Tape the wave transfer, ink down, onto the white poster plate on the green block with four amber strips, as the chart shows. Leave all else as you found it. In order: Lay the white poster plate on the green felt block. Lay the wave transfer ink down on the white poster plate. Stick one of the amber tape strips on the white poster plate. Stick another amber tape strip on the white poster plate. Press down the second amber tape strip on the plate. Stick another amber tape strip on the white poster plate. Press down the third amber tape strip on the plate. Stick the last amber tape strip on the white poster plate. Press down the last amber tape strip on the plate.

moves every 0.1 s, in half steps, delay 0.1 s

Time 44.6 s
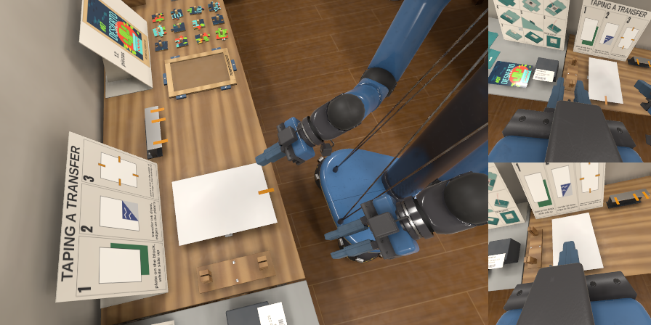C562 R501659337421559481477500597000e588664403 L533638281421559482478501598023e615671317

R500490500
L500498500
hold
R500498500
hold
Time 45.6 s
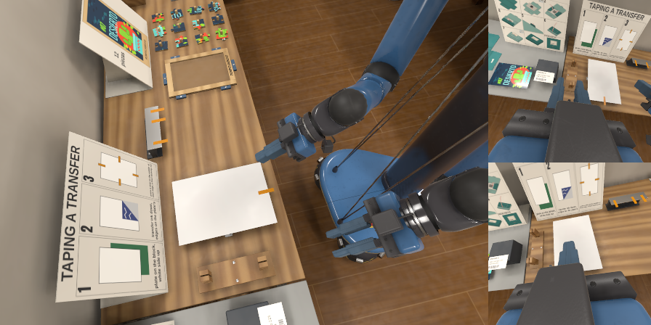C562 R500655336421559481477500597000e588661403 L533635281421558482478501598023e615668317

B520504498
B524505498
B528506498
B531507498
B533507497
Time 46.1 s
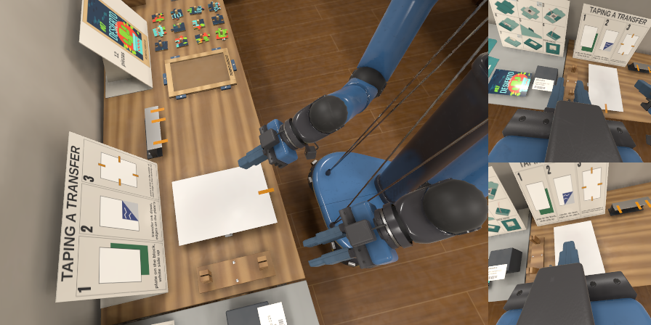C562 R489656332421559482477500597000e577661398 L521635276421558482479501598023e604668312

B534508497
B536508497
B537508497
B537508497
B536508497
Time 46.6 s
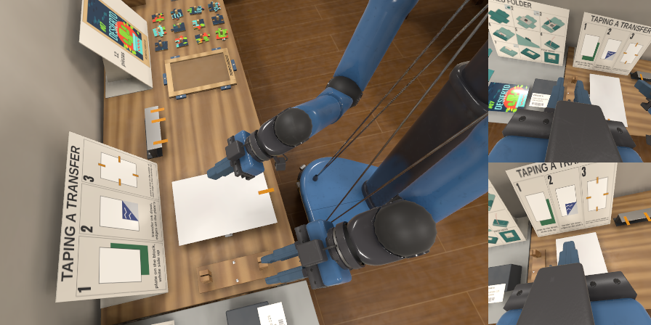C562 R470656325421559483478500598000e559661391 L502635269421559483480501598023e585668304

B535507497
B533507498
B530507498
B527506498
B524505498
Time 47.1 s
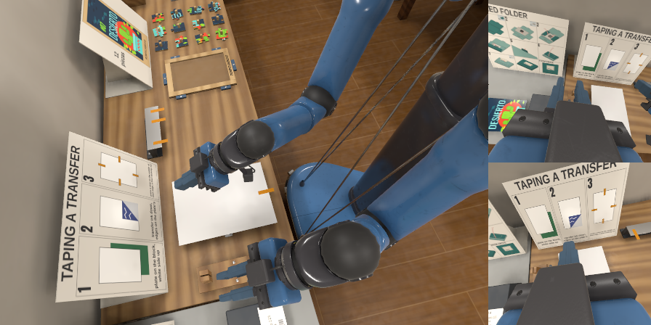C562 R451656319421559483479500598000e541661383 L483636262421559484481501598023e566668297

B520504498
B516503498
B511502499
B506502500
hold
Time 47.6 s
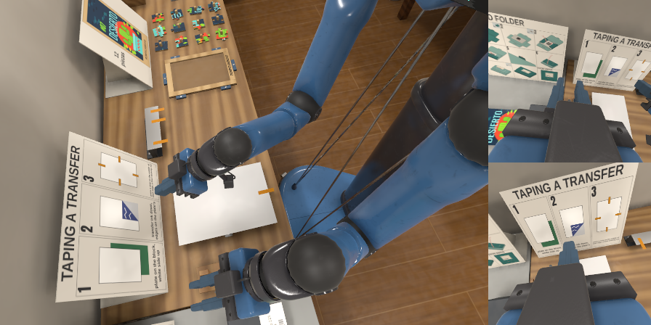C562 R441656316421559484480500598000e532661380 L472636259421559484481501598023e556668293

hold
hold
hold
hold
hold
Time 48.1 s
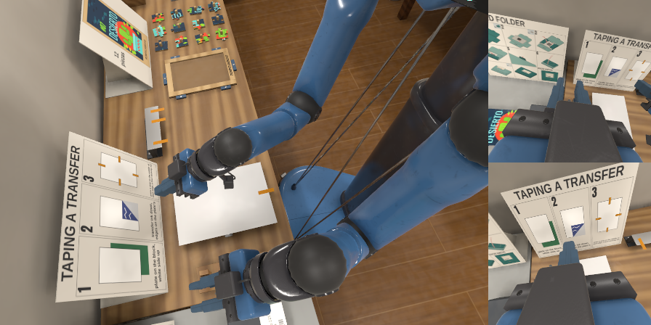C562 R442656316421559484480500598000e531661379 L473635259420558484481501598023e556668292

hold
hold
hold
R490506517502500499524 L496508518504498499500
R475516537504500495500 L487518537508494497500
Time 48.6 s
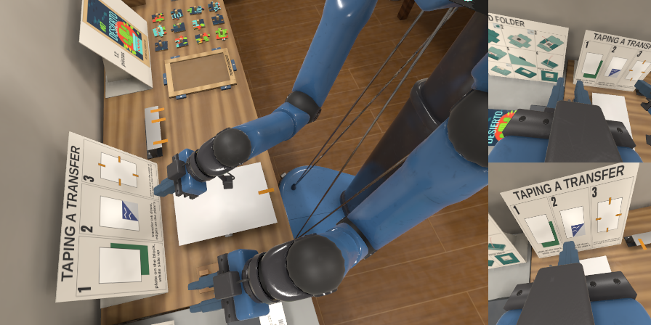C562 R441656316421559484480500598000e531661379 L472635259420559484481501598023e556668292

R461526562506500491500 L477530561511490495500
R455532581506498491500 L470540578515488494500
R455534591506498491500 L469544587514488492500
R457536595506500491500 L470544588513488491500
R463534596506500491500 L470546588511488492500
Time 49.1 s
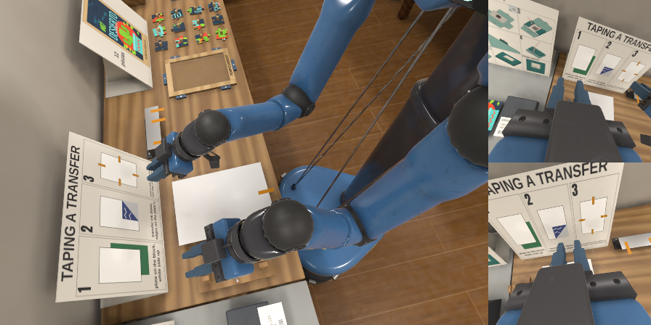C562 R431663333425565486479497598024e528663387 L466644276425564484472491596023e557669301

R467532595506498491500 L469546587510490493500
R470530598503498490500 L469544587505490494500
R475530602501498492500 L469542587504490495500
R481530604500498493500 L469542587504492495500
R486526604501498494500 L469544587501494494500
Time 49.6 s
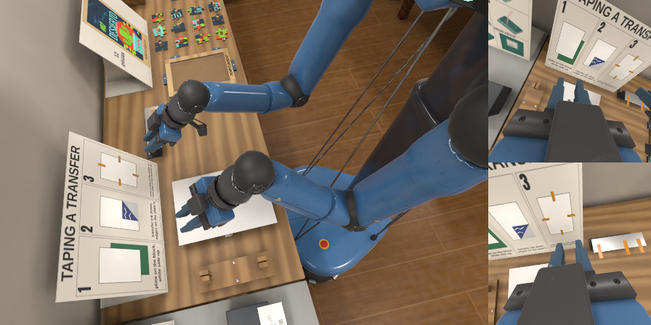C562 R422672360432572487477495597024e527665399 L457657300432570481461487591023e557669309

R490524603501498494500 L467544585499496496500
R495522602499498496500 L467542585498496497500
R500522603498500497500 L469542584496498498500
R504520605496500498500 L469542587496500501500
R510518606496498501500 L469542587494500502500
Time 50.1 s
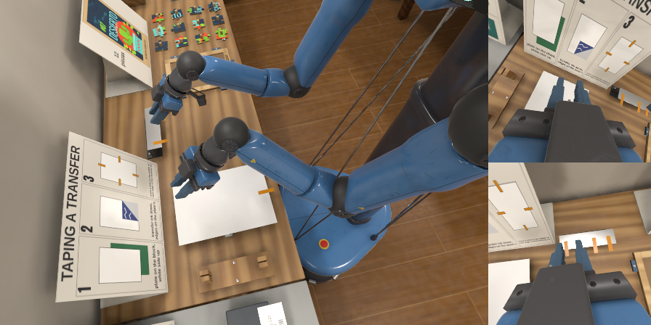C562 R420679389435575485475497597024e530667409 L448669324435573476456490589023e551667317

R517516606 L466542586492502503500
R520512604497500502500 L466542586492506503500
R523510601493500505500 L466540586493506505500
R529508602496500508500 L466540586495508506500
R535506600497502510500 L467540588493512507500
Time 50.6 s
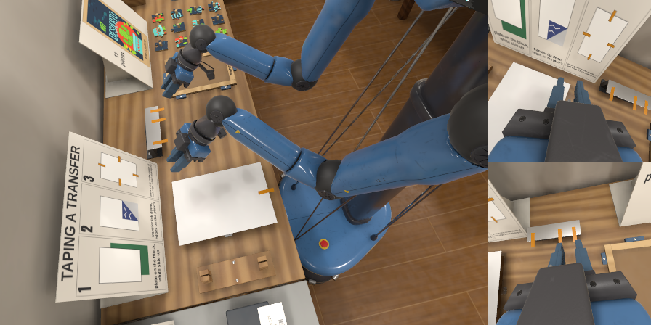C562 R424683418434573481473501596024e537669418 L438681348433569473458495591023e545663327

R538500598497504510500 L467540588493514507500
R543498597497504512500 L464540587493514507500
R548496594498504514500 L464540587494516509500
R549496588498504514500 L466538583496518508500
R540494570499504513500 L473530566496514505500
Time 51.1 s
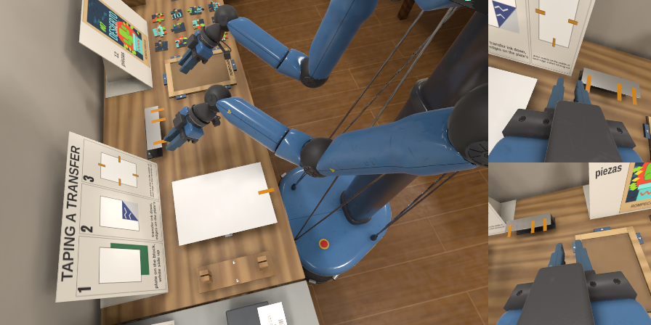C562 R435684446426564480476502597024e546671421 L429693372425562477470499595023e537656339

R531494547501504509500 L481520546498510504500
R516494523 L491510521
R503498505501500502500 L498502504501504502500
hold
L499500498
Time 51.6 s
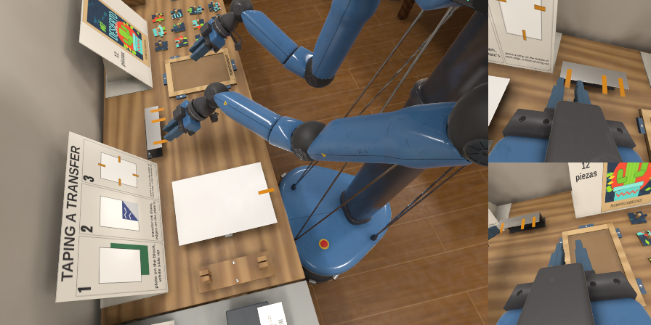C562 R442682457421559482478500597024e549671421 L424698383421558482478500597023e533650345

hold
hold
hold
hold
R502498499 L492508496
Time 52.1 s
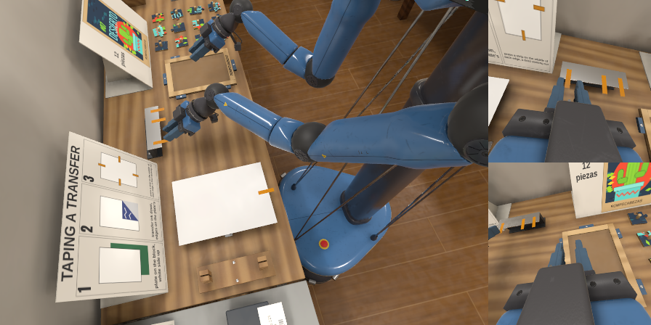C562 R442683457421559482478500597024e549671421 L424698383421558482478500598023e533650345

L487516495500498497500
L484518494
L485518496500500500500
L488516497
L492512499
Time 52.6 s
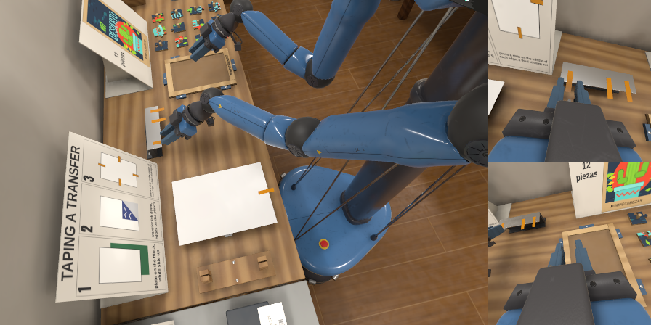C562 R442683457421559482478500597024e549671421 L421702382421559482477500597023e529647346

L497506500
hold
hold
L500500500500500500486
hold
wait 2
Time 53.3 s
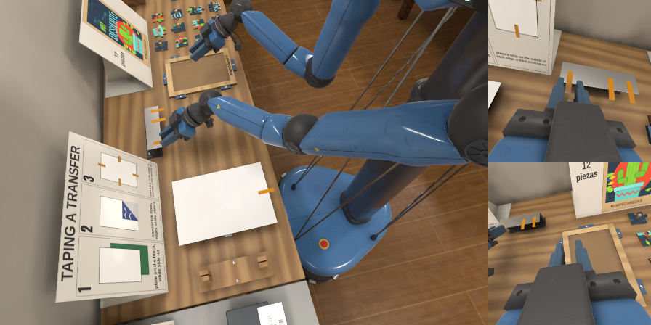C562 R442682457421559482478500597024e549671421 L420704382421559482477500597022e527645347

hold
hold
hold
L500500500500500500497
hold
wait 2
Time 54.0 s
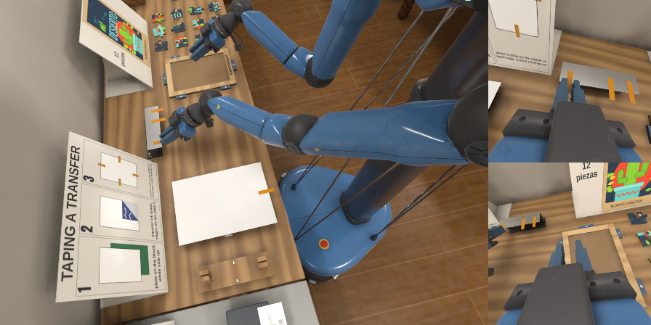C562 R442682457421559482478500597024e549671421 L420704382421559482477500597011e527645347

hold
hold
L498500501
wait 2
L501480502
L504458502
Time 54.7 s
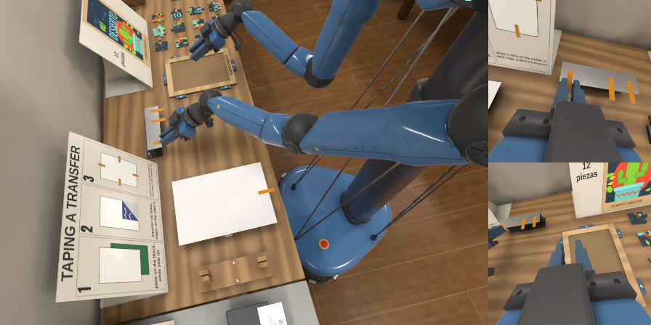C562 R442682457421559482478500597024e549671421 L420703382421559481477500597011e527645347

L507444500
L509438499
L515444487497500492500
L523458474494500482500
L535482453491502470500
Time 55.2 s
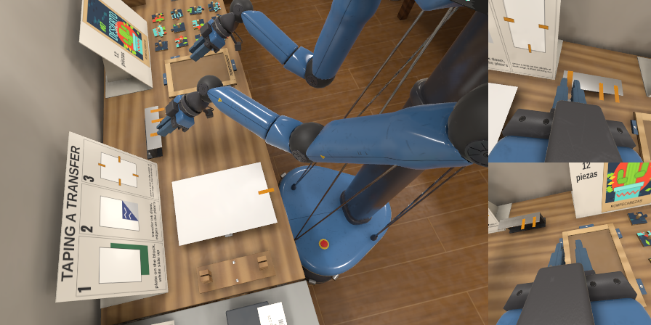C562 R442682457421559482477500597024e549671421 L423689380424562481478502597011e531650344

R500500500 L545502433490506458500
L554510422493514453500
R499500498 L558510419499520451500
R492504486500502500500 L559510418503526453500
R481510470499502498500 L558508419509532457500
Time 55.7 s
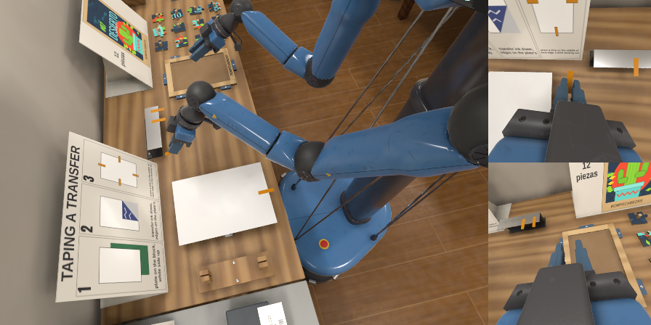C562 R442683457421559482478500597024e549671421 L437689361452586486494513599011e533655334

R468520449498502497500 L557508422515536462500
R458526434 L555508426521538470500
R454528425499502498500 L552506428524542478500
R452526423 L550504429527544486500
R452528423 L548502433529544492500
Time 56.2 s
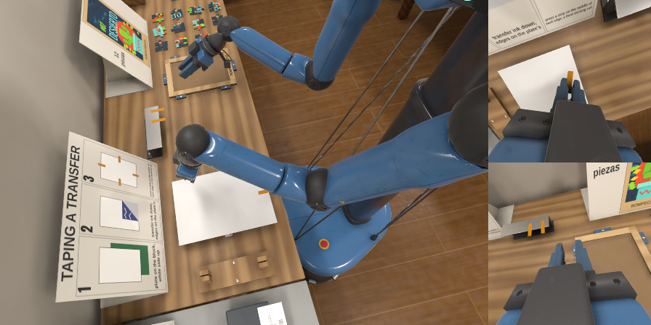C562 R431689440422560483480502598024e549672419 L452690341477596515533493594011e538661318

R451528425 L548502436530544501500
R452528426501500502500 L543500440529544509500
R455524431502498503500 L541498441528542515500
R466520446 L538498443528540519500
R478514462501498502500 L536498444526540523500
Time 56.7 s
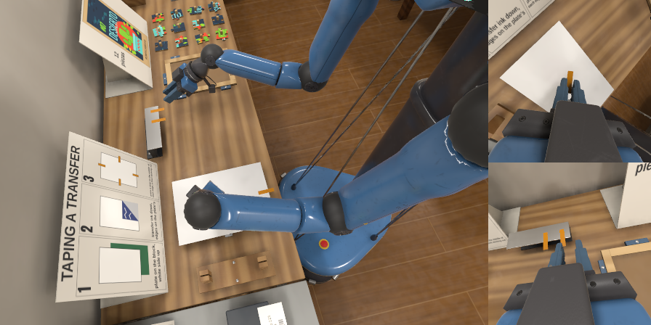C562 R418697420421559483479500598024e544671417 L464690324485586549569474568011e547666305

R489506481 L536498447524538527500
L534496448525536531500
L534496451523534535500
L532500452520530538500
L525514460516526533500
